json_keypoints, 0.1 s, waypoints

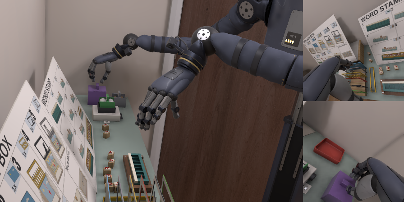R 392 -724 110, 13 -7 -99, 87 -46 15, 21, tips 15 29 125, 21 65 125, 4 65 126, -13 65 122, -28 68 109. L 608 -61 237, 0 0 -100, -100 0 0, 96, tips 15 12 123, 21 -106 124, 4 -106 125, -13 -107 122, -28 -104 102. Base. Camera 1130 504 564, -62 -71 -35, -78 62 12
{"right": {"points": [376.1, -715.6, 228.8, 373.9, -714.6, 107.1, 409.6, -733.6, 113.2], "thumb": [15.3, 29.3, 124.8], "index": [21.0, 65.4, 125.5], "middle": [4.2, 65.0, 125.9], "ring": [-12.6, 65.4, 121.9], "little": [-27.6, 67.9, 109.3]}, "left": {"points": [607.6, -60.9, 357.5, 549.5, -60.9, 237.5, 665.5, -60.9, 237.5], "thumb": [15.1, 12.0, 123.1], "index": [21.1, -105.6, 124.2], "middle": [4.0, -106.2, 125.3], "ring": [-12.6, -106.9, 121.5], "little": [-28.1, -104.4, 102.2]}, "base": [0.0, 0.0, 0.000]}

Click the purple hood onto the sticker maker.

{"right": {"points": [376.1, -716.8, 219.1, 376.1, -717.0, 97.8, 407.1, -733.3, 102.9], "thumb": [15.3, 32.6, 124.8], "index": [21.0, 62.4, 125.5], "middle": [4.2, 61.4, 125.9], "ring": [-12.6, 61.7, 121.9], "little": [-27.6, 64.9, 109.3]}, "left": {"points": [607.7, -61.0, 357.5, 549.7, -61.0, 237.5, 665.7, -61.0, 237.4]}}
